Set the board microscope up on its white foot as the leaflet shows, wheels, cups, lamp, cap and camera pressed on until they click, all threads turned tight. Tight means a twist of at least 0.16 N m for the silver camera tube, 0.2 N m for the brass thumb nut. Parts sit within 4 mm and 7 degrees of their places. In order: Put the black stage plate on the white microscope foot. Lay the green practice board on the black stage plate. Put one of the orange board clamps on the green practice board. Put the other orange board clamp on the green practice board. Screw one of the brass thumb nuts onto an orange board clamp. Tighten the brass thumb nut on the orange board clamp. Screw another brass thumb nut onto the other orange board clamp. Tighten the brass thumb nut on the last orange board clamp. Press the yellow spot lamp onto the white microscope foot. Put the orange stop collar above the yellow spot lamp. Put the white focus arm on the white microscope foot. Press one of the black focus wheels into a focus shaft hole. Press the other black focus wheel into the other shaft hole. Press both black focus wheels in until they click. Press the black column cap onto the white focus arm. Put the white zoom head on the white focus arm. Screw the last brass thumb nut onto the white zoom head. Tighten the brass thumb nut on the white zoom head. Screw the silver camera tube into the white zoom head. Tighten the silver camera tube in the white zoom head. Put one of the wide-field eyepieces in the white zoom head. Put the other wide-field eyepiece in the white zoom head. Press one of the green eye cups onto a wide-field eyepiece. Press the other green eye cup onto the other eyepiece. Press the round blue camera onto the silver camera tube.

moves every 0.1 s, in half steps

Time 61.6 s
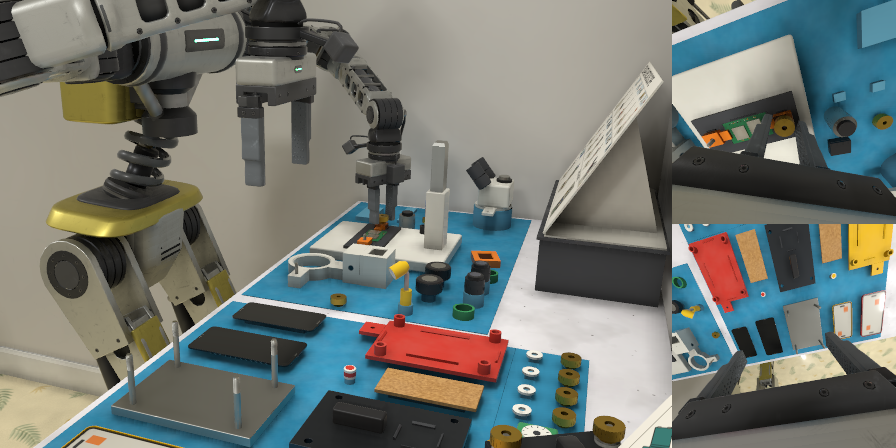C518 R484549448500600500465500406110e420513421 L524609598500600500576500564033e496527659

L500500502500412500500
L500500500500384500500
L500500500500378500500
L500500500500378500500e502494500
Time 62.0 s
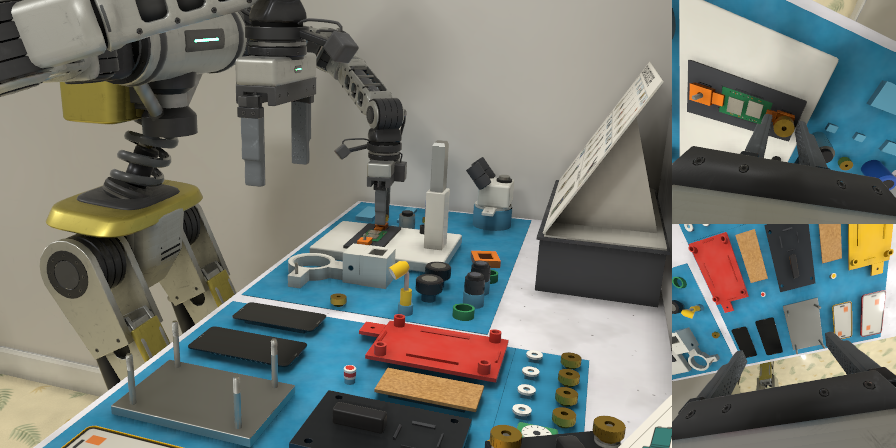C518 R484549448500600500465500406110e420513421 L524609599500600500513500599033e496527659

L500500502500378500500
L500498500500378500500
L498500502500378500500
L500500500500378500500
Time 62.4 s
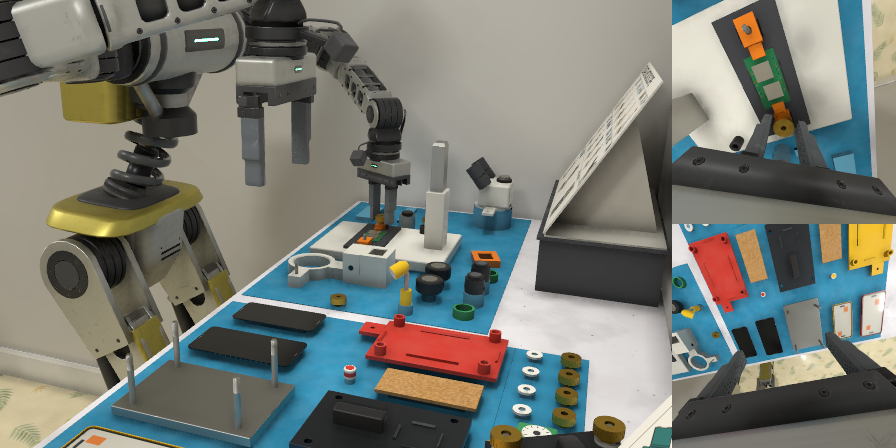C518 R484549448500600500465500406110e420513421 L524609599500600500431501572033e496527660

L500500500500378500500
L500500500500378500500
L498500500500378500500
L498500500500376500500
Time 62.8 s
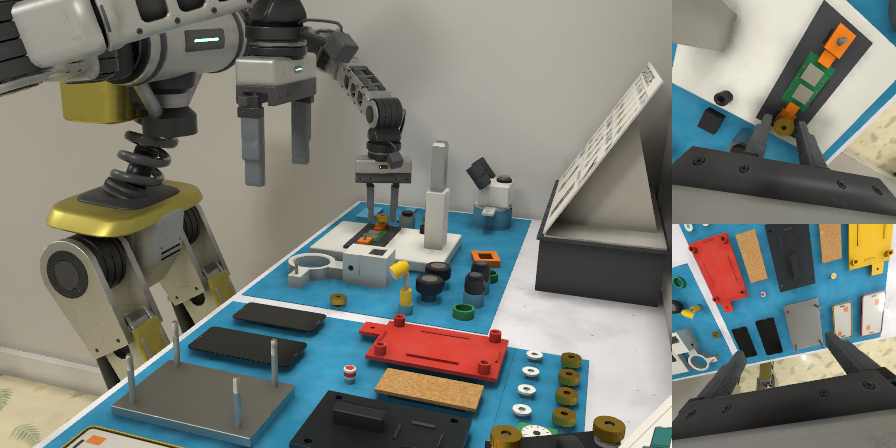C518 R484549448500600500465500406110e420513421 L524609599501600500400501503033e495528660

L500500498500376500500
L500500498500378500500
L500500500500378500500e502498498
L498502500500378500500
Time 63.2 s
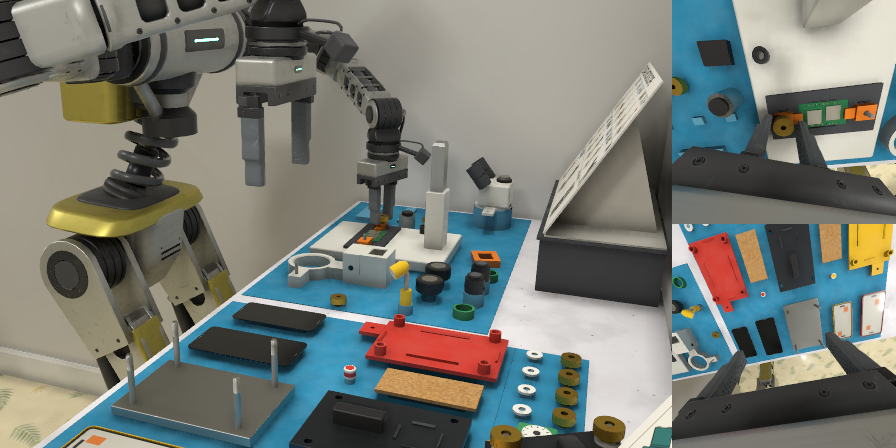C518 R484549448500600500465500406110e420513421 L524609599500600500444500417033e495528660

L500500500500378500500
L500500500500378500500
L502500498500378500500
L500500498500378500500
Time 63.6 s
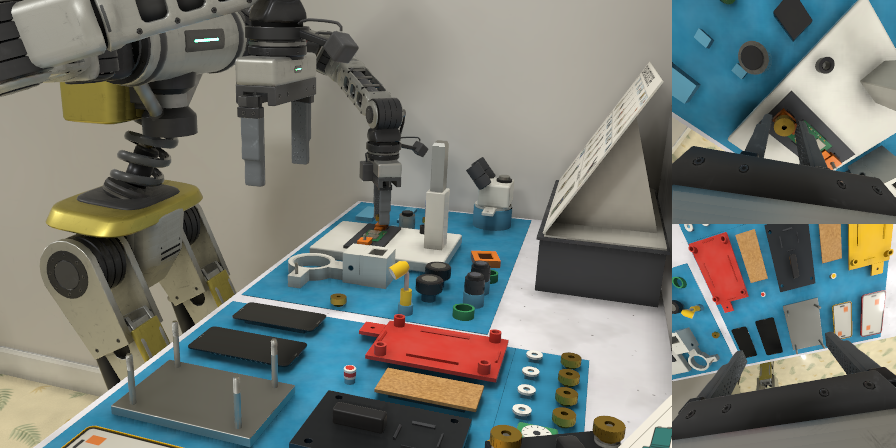C518 R484549448500600500465500406110e420513421 L524609598500600500530500404033e495529660

L500500500500378500500
L500500500500378500500
L502500500500380500486e502494500
L500500500500416500500
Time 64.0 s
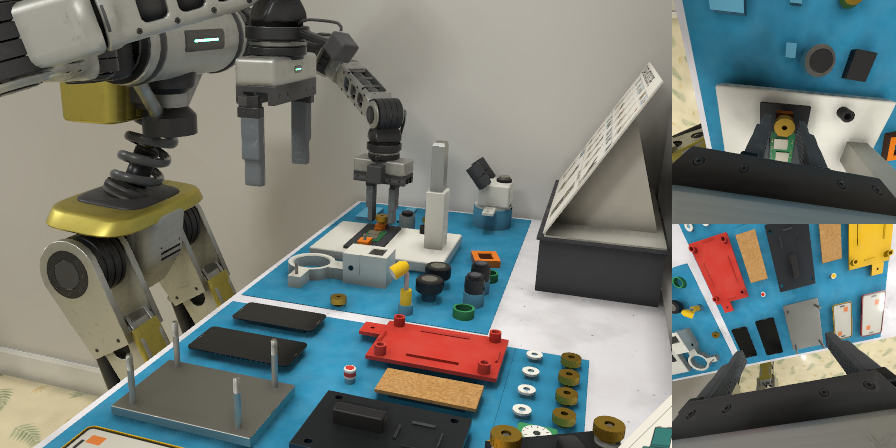C518 R484549448500600500465500406110e420513421 L524609598500600500588500453033e495529660

L500500500500464498500
L500500500
L500500500500504500500
L500500500500542500495
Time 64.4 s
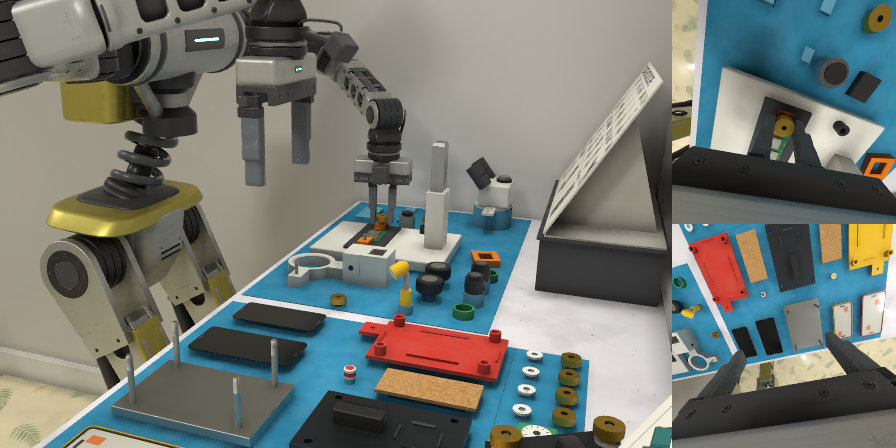C518 R484549448500600500465500406110e420513421 L524609598500600500597500477024e495529660

L500500500500588500500
L500500500500614500500
L500500500500620500500
L500500500500622500500
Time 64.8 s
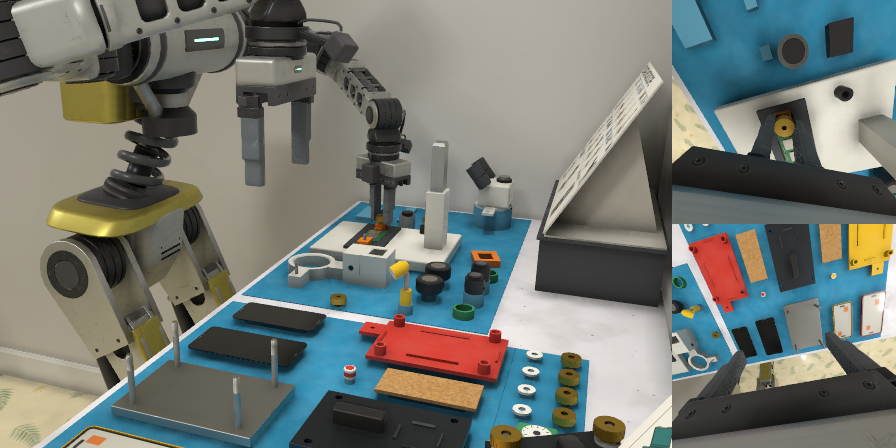C518 R484549448500600500465500406110e420513421 L524609598501600500556500417024e495529660

L500500500500624500500
L500500500500624500500
L500500500500622500500
L500500500500622500500
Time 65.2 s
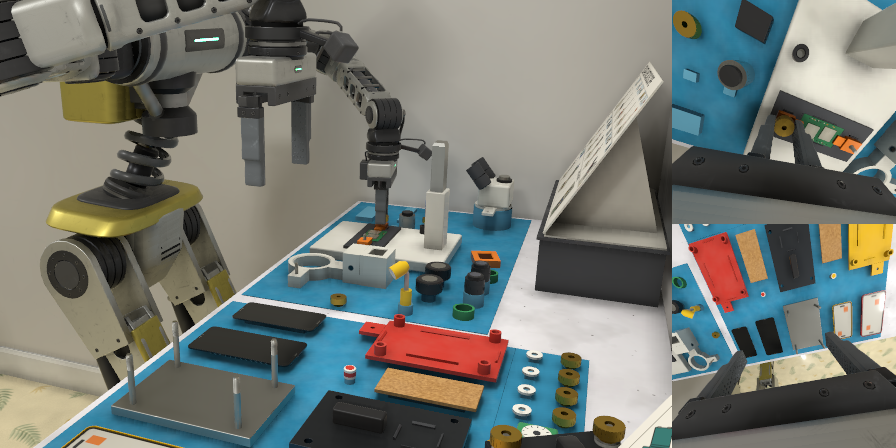C518 R484549448500600500465500406110e420513421 L524609599501600500481500402024e495529660

L500500500500622500500
L500500500500622500500
L500500500500624500500e504492499
L500500500500624500500
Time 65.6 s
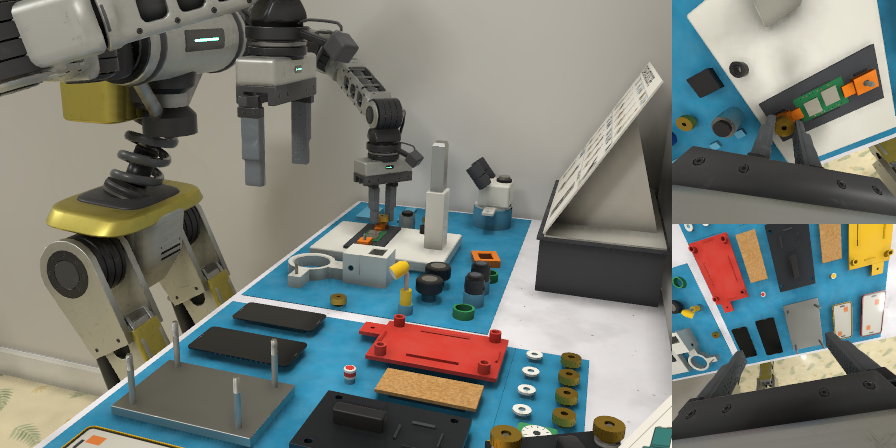C518 R484549448500600500465500406110e420513421 L524609599501600500412500452024e495528660

L500500500500622500500
L500500500500622500500
L500500500500622500500
L500500500500622500500
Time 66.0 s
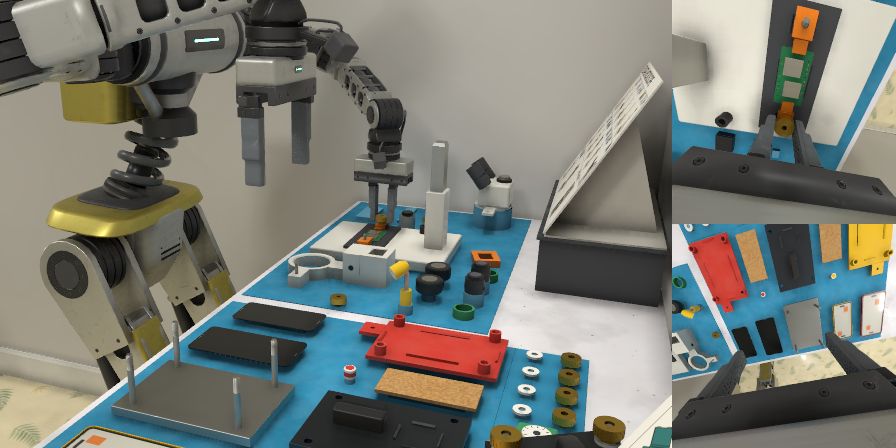C518 R484549448500600500465500406110e420513421 L524609599500600499413500549024e495527660

L500500500500624500500
L500500500500624500500
L500500500500622500500
L498500500500622500500e504492499
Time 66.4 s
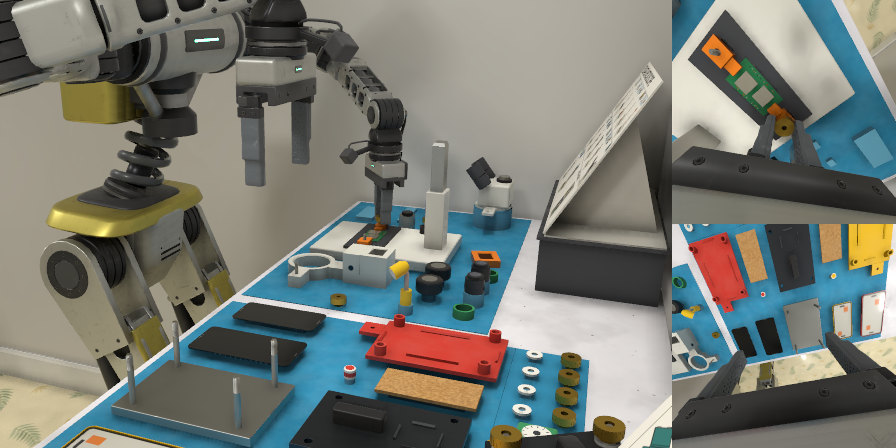C518 R484549448500600500465500406110e420513421 L524609599500600500484500599024e496528659

L498500500500622500500
L498500500500622500500
L498500500500620500500
L498500500500584500500
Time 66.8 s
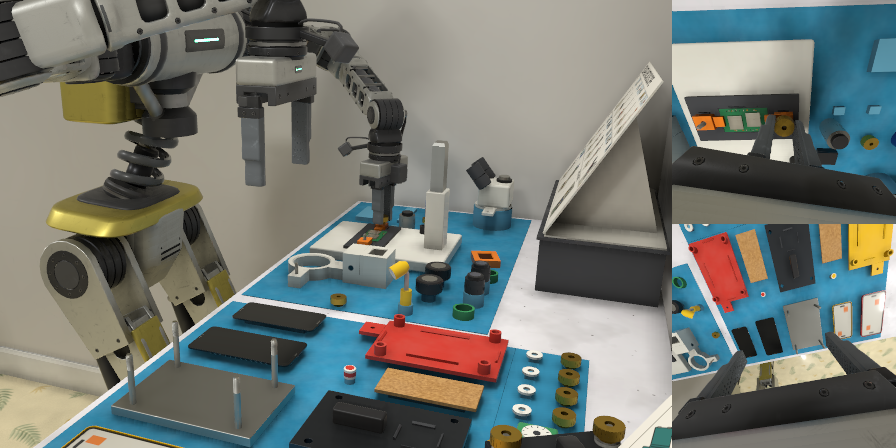C518 R484549448500600500465500406110e420513421 L524609598500600500557500582024e497527659

L500500500500536500500
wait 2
L500500500500500500510
L500500500500500500509
hold
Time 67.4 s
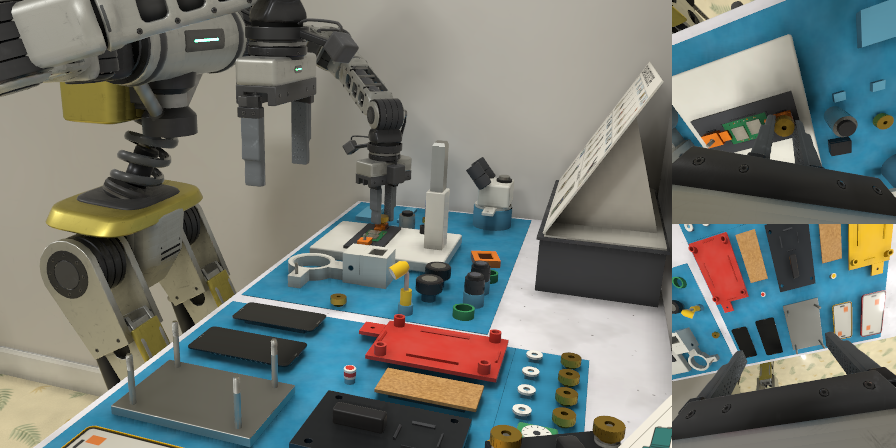C518 R484549448500600500465500406110e420513421 L524609598500600500577500564024e497527659

hold
hold
hold
L500500500500496500500
L500500502500460500500
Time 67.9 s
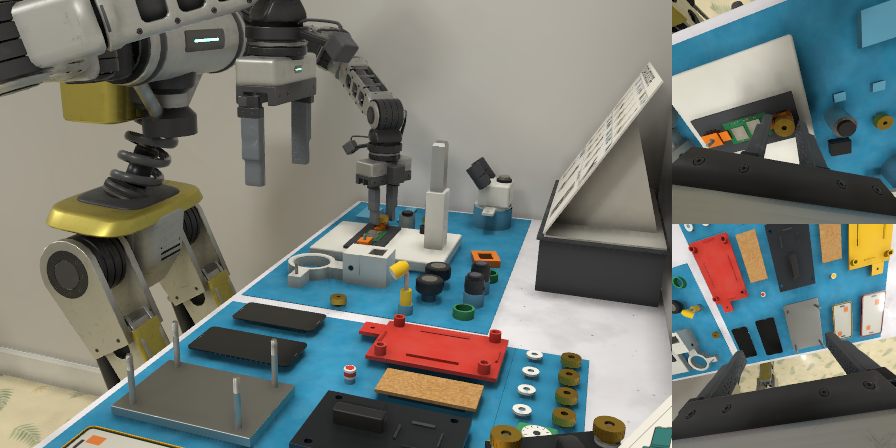C518 R484549448500600500465500406110e420513421 L524609598500600500577500564033e497527659

L500500502500412500500
L500500502500384500500
L500500500500378500500
L500500500500378500500
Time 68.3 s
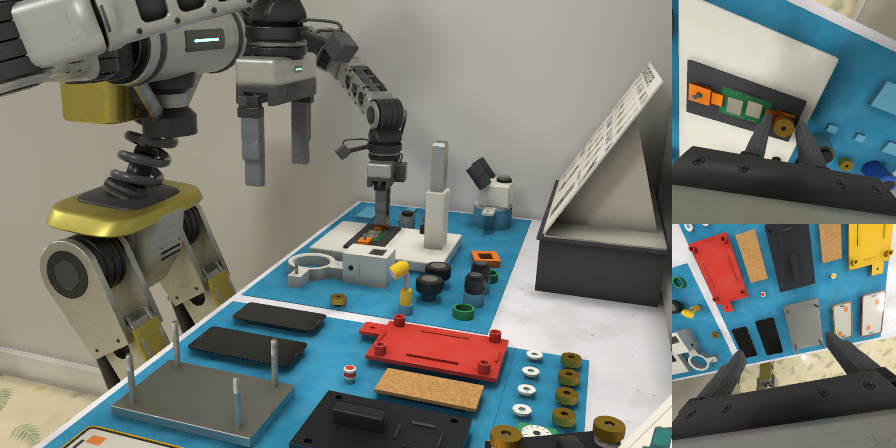C518 R484549448500600500465500406110e420513421 L524609599500600500524500597033e496527659

L500500500500378500500e500496502
L500500500500378500500
L500498500500378500500
L498500502502378500500
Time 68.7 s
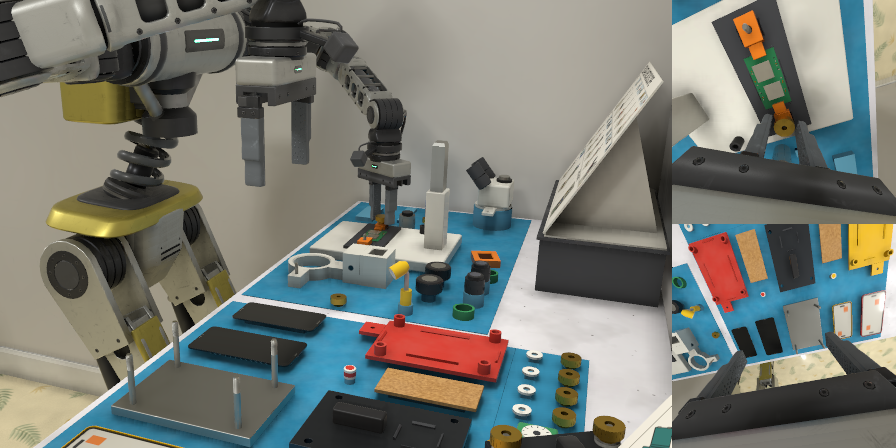C518 R484549448500600500465500406110e420513421 L524609599500600499431501572033e496527660

L498500502502378500500
L498500498500378500500
L500500498500376500500
L500500500500376500500
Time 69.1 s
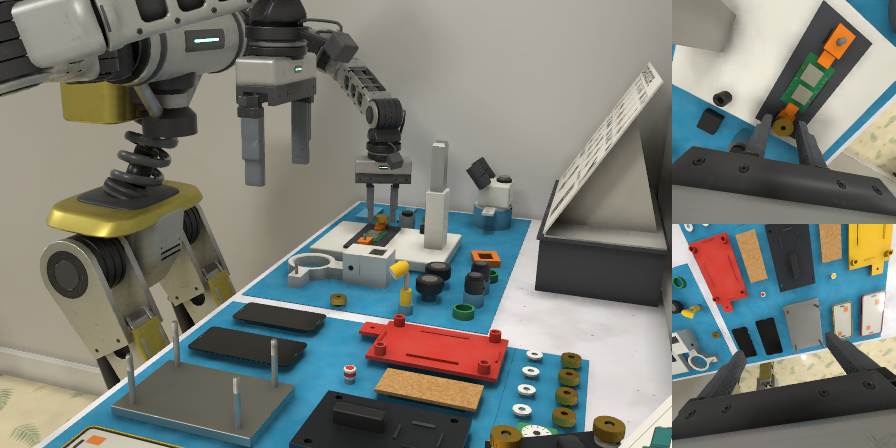C518 R484549448500600500465500406110e420513421 L524609599500600500400500491033e495528660

L500500500500378500500
L498500500500378500500e500496502
L500500500500378500500
L500500498500378500500
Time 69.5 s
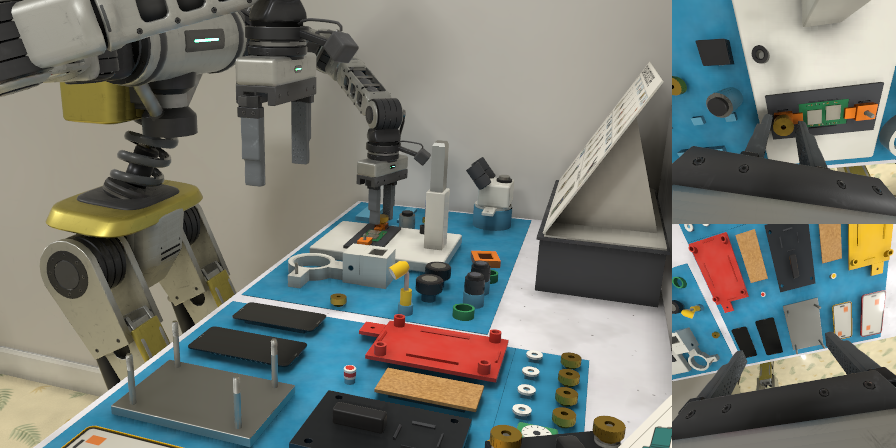C518 R484549448500600500465500406110e420513421 L524609599500600500435500424033e495528660

L500502500500378500500
L500500500500378500500
L500500500500376500500
L500500498500376500500
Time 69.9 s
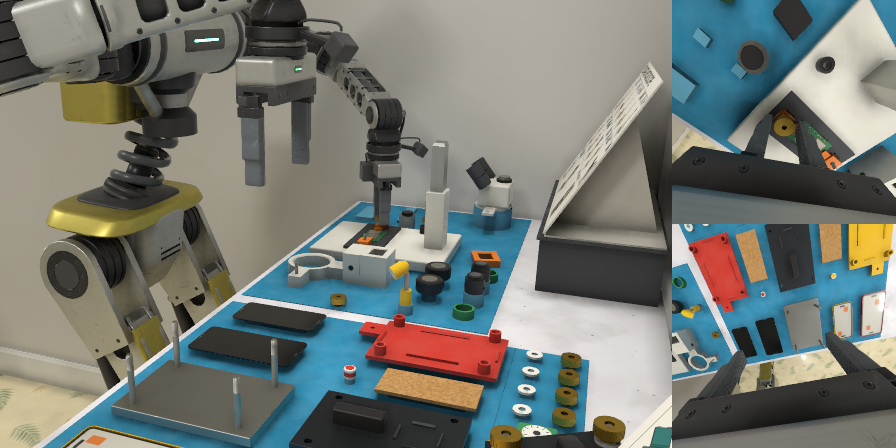C518 R484549448500600500465500406110e420513421 L524609599500600500519500402033e495529660

L500500498500378500500
L502500500500378500500e502494500
L502500500500382500486
L502500500500418500500
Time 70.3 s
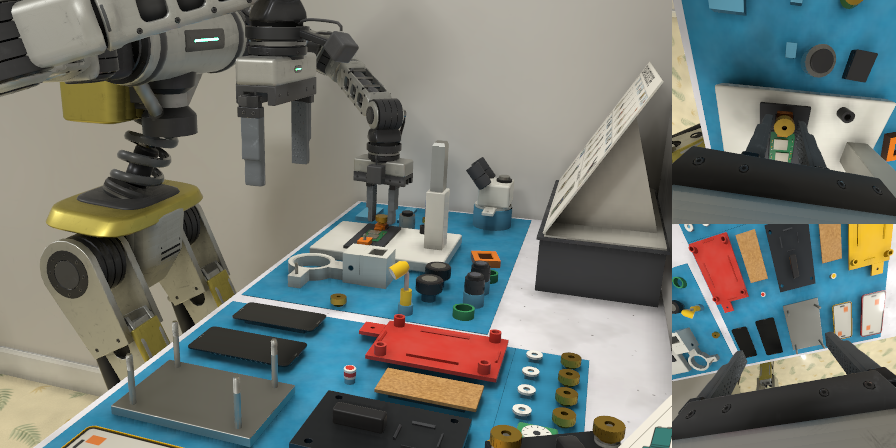C518 R484549448500600500465500406110e420513421 L524609598500600500593500463024e495529660

L500500500500464500500
hold
L500500500500504500500
L500500500500542500500
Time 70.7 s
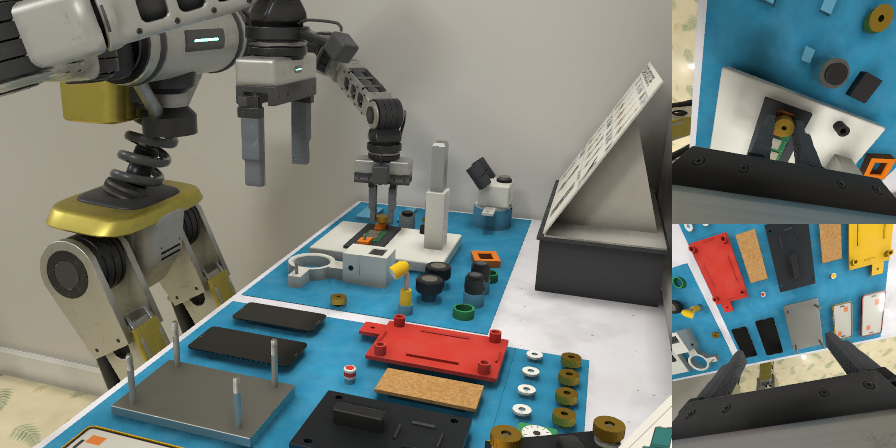C518 R484549448500600500465500406110e420513421 L524609598500600500597500477024e495529660

L498500500500588500500
L498500500500614500500
L498500500500622500500
L498500500500622500500
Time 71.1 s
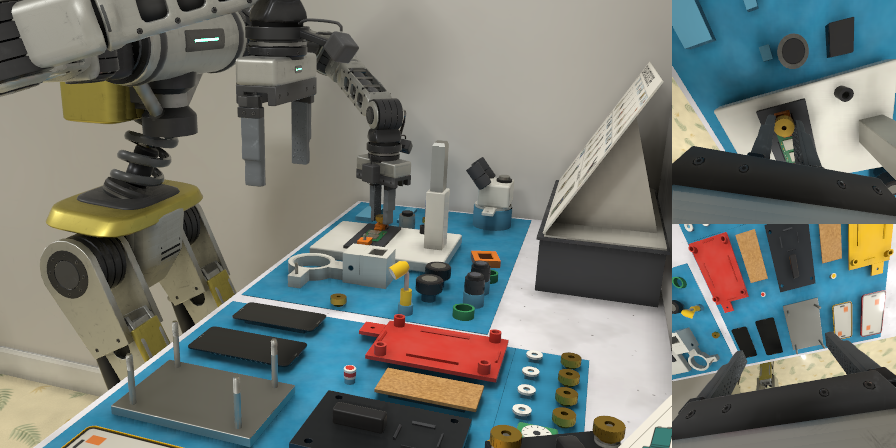C518 R484549448500600500465500406110e420513421 L524609598500600500556500417024e495529660

L498500500500622500500
L500500500500622500500
L500500500500624500500
L500500500500624500500
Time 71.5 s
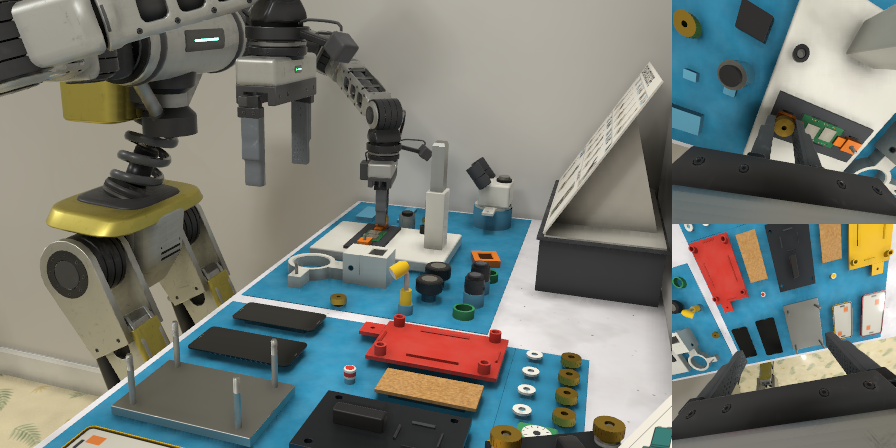C518 R484549448500600500465500406110e420513421 L524609599500600500471500404024e495529660

L500500500500622500500
L500500500500622500500e504492499
L500500500500622500500
L500500500500622500500
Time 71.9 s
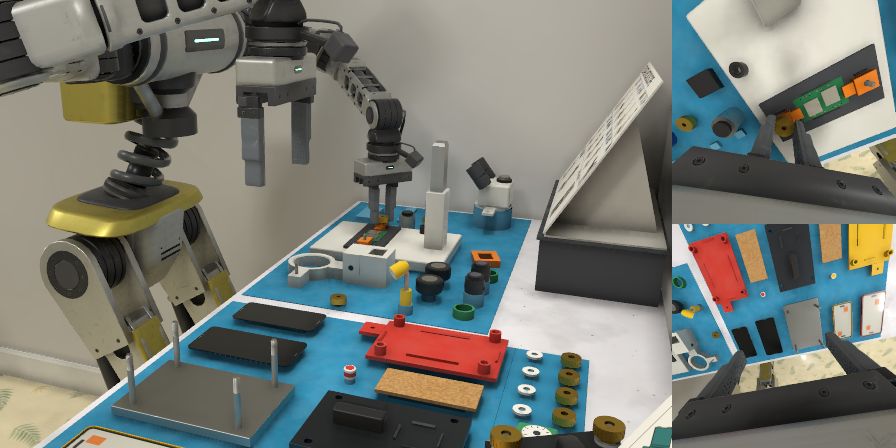C518 R484549448500600500465500406110e420513421 L524609599500600500407500463024e495528660

L500500500500622500500
L500500500500624500500
L500500500500624500500
L500500500500622500500
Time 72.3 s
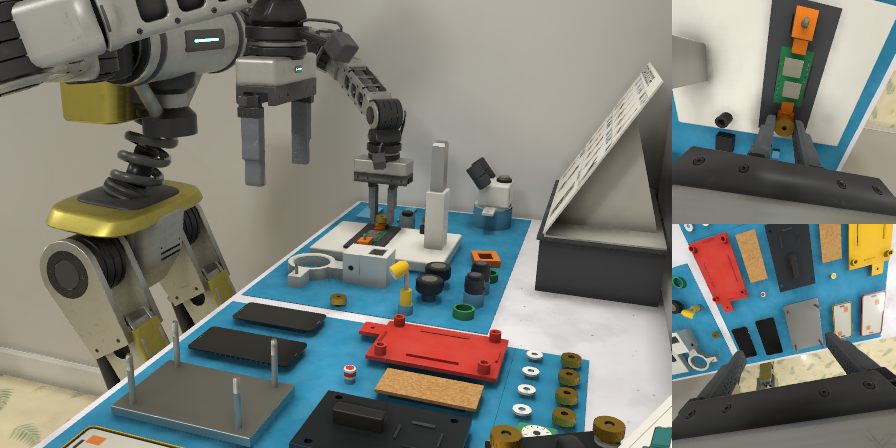C518 R484549448500600500465500406110e420513421 L524609599500600500413501549024e495528660

L500500500500622500500
L500500500500622500500
L500500500500622500500e504492499
L500500500500624500500
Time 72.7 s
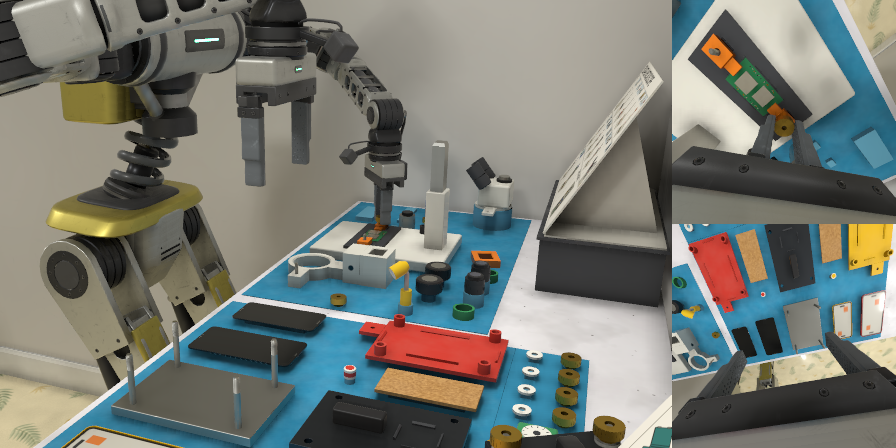C518 R484549448500600500465500406110e420513421 L524609599500600499483501599024e496527659

L500500500500624500500
L500500500500622500500
L498500500500618500500
L500500500500582500500
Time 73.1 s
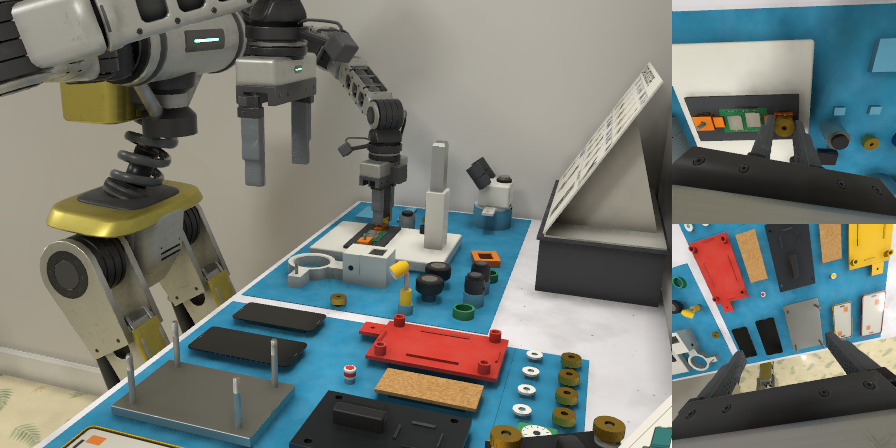C518 R484549448500600500465500406110e420513421 L524609598500600500558500582024e496527659

L500500500500536500500
hold
hold
L500500500500500500510
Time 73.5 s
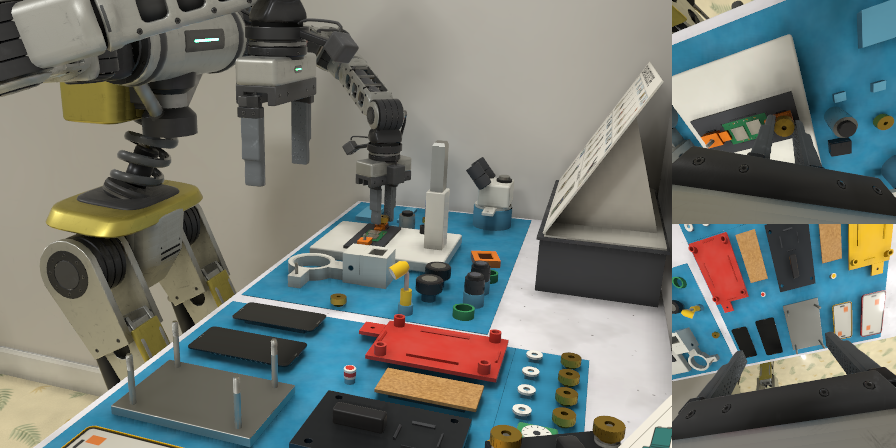C518 R484549448500600500465500406110e420513421 L524609598500600500577500564024e496527659

L500500500500500500509
L500500500500496500500
L500500500500460500500
L500500500500412500500
